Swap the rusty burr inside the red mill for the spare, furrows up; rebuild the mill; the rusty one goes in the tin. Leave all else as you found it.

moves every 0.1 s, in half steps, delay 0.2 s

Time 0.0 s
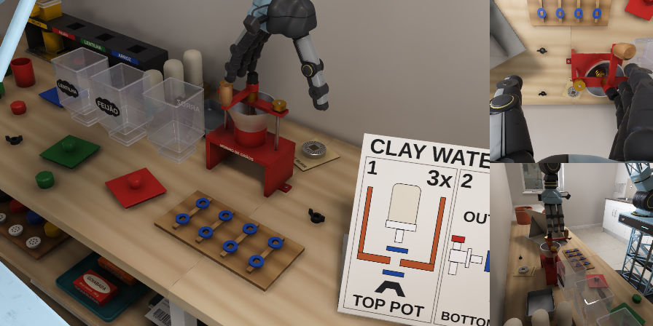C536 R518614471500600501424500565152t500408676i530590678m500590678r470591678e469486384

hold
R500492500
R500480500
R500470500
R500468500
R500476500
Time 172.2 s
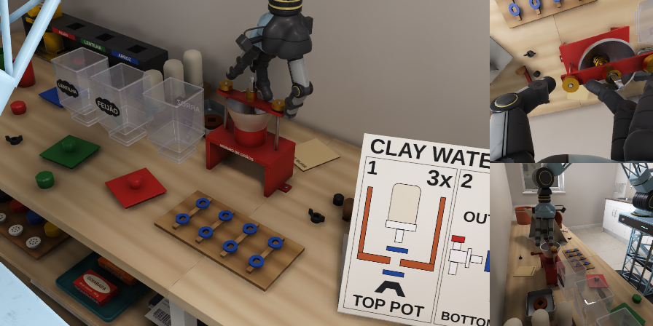C536 R520628481500600500432500573045t500464676i530621660m500533678r470621660e472496397

R497500501499436502500t500506500m500494500
R499500502500454500500t500506500m500494500
R502500501500476500500t500506500
Rt500506500m500494500
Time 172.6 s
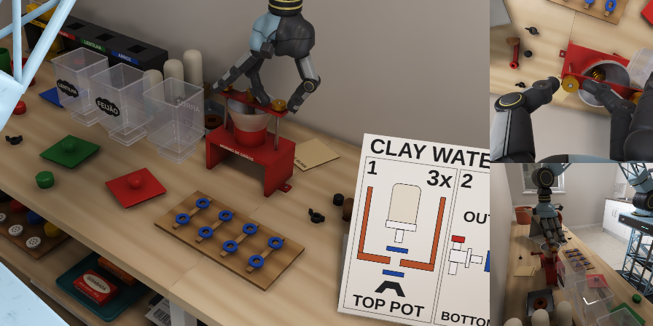C536 R520628481500600500407500538034t500470676i530621660m500527678r470621660e476496395

Rt500506500m500494500
Rt500501500m500494500
Rt500503499m500496499
Rt500508497i500501499m500488495r500500499
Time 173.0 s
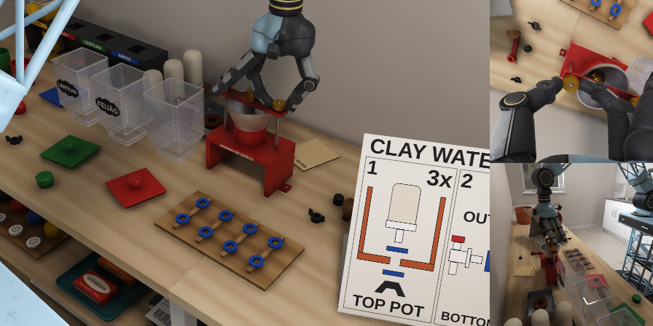C536 R520628481500600500405500531024t500475677i530621660m500522679r470621660e477497394

Rt500514495i500497503m500481492r500496503
Rt500515494i500493505m500480491r500493505
Rt500515495i500492506m500479492r500494505
Ri500492506r500496503
Ri500492505r500498501
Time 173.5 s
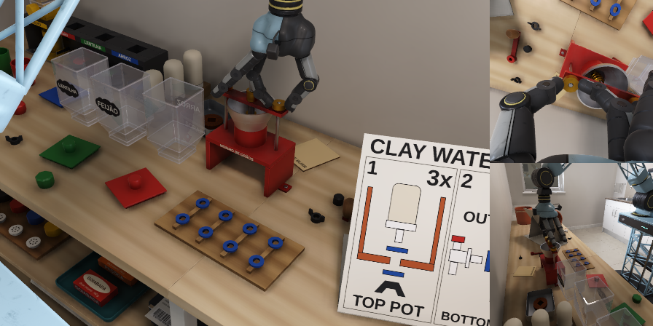C536 R520628481500600500405500531021t500476676i530616665m500520678r470612667e477497394

Ri500493505r500497502
hold
Ri500495503r500495503
R498500499500502500500i500499500r500496502
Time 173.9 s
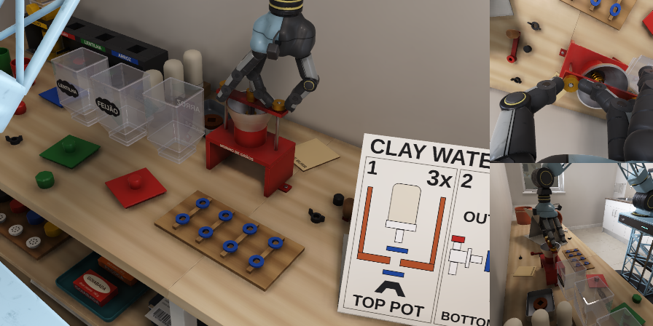C536 R520628481500600500405500531021t500476676i530607671m500520678r470610669e477497394

R498500499500516500500
R500500500500538500500i500499500r500496502
R500500500500566500500i500496502r500494503
R498498499500588500500i500494503r500494503
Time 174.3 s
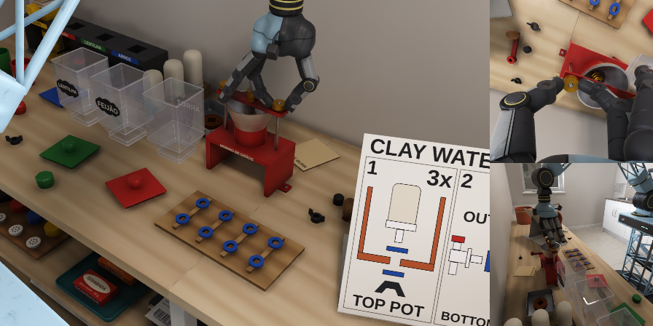C536 R520628481500600500406500535021t500476676i530605672m500520678r470606671e477497394

R498500499498598499500i500495503r500494503
R500500500498600499500i500496502r500495502
R500500500498600499500
R499500497501600498500m500479491r500496501
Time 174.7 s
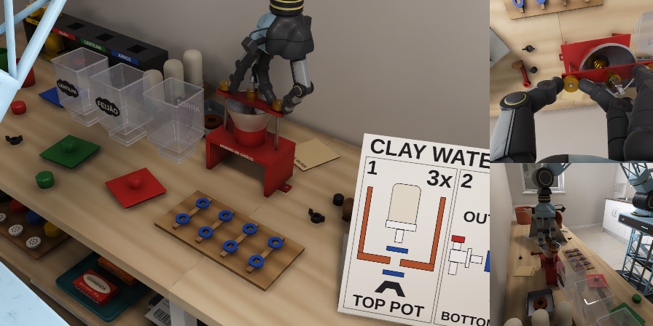C536 R520628481500600500440500580021t500476676i530600674m500521678r470600674e471496398

R499500497501600498500i500498500r500498501
R499498497500600500500
R501498498500600500500t500513495i500498501
R500500500498600499500
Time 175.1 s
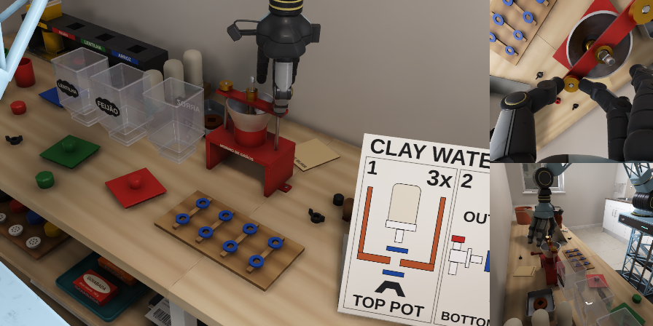C536 R520628481500600501507499600021t500477676i530597676m500521678r470595676e464495402

R498498499498600499500
R499500497500600500500e461504528
R499498497500600500500
R499498497498600499500
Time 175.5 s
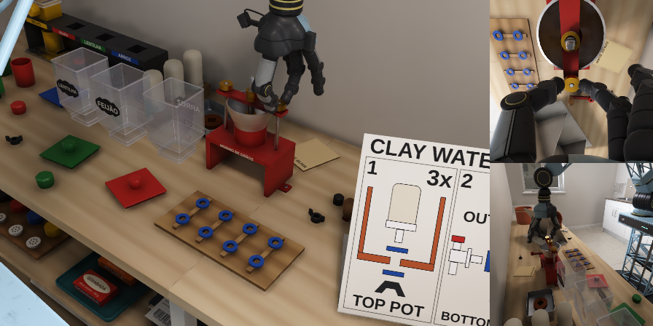C536 R520628481500600500577500564021t500477676i530595676m500521678r470595676e456496408

R499498497498600499500
R499498497500600500500
R499498497500596500500
R499498497500584500500
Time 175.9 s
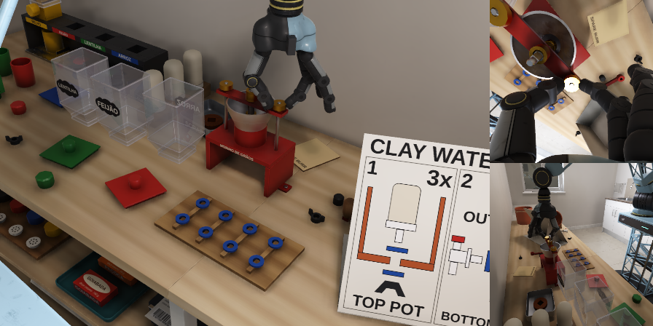C536 R520628482500600500600500497021t500477675i530595676m500522678r470595676e449498414

R499498497498572499500
R499498497498568499500
R499498497498566499500
R499498497500566500500
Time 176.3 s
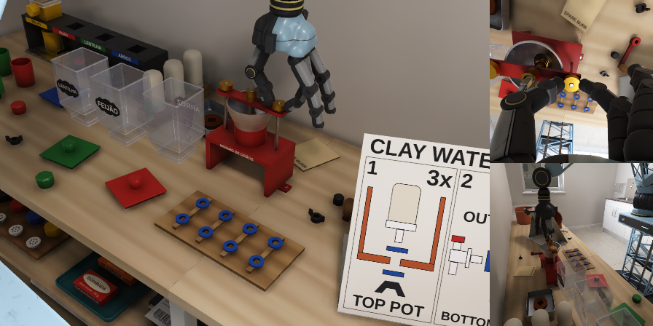C536 R520628482500600500585500447021t500477676i530595676m500521678r470595676e445499417

R499498497500566500500
R499498497500566500500
R499498497500568500500
R499498497498568499500
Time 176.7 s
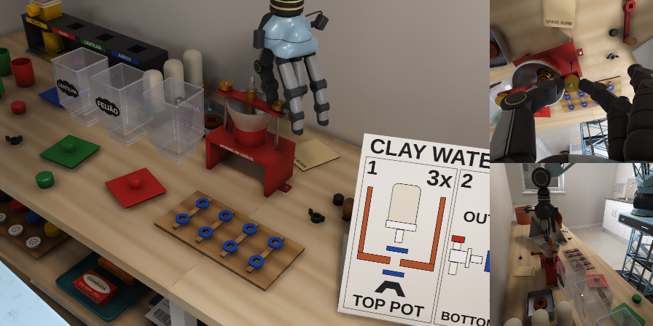C536 R520628482500600500546500411021t500477676i530595676m500521678r470595676e439502421

R499498497498566499500
R499498497498566499500
R499498497500562500500
R499498497500550500500
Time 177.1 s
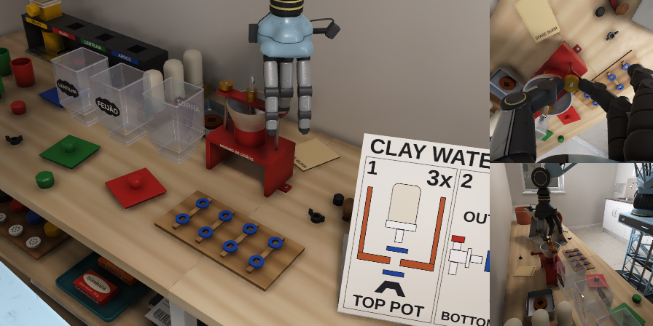C536 R520628481500600500499500400021t500477676i530595676m500521678r470595676e435505425

R501498498500536500500
R501498498500518500500
hold
hold
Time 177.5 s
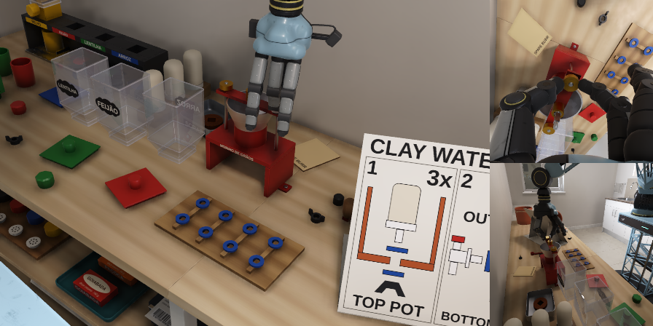C536 R520628481500600500469500405021t500476676i530595676m500520678r470595676e433506427

Rt500509497m500486495
R499496497t500502499m500497499
Rt500499500m500501500
R500496500500502500500
Rt500500499m500501500
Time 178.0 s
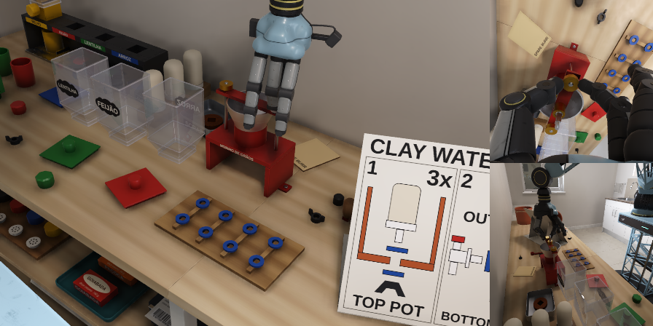C536 R520628481500600500467500406022t500475676i530595676m500521678r470595676e432506427

R500498500t500499500m500501500
Rt500496500m500504500
R500494500t500492500i500512493m500508500r500512494
R501476498t500490500i500517491m500511500r500519489e493496497
R505458498500494500500t500489500i500521487m500511500r500520488
